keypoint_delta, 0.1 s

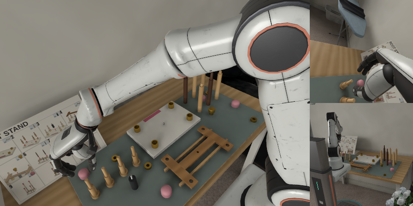R -308 571 351, 2 100 0, -99 2 -11, 48, tips 21 32 177, 33 101 178, 9 101 178, -14 57 94, -30 55 85. Base. Camera 781, -6 65 76, 100 9 0

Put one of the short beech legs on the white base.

R495515497501502500492499497t500500500m500500500r500500500l500500500 B500500500
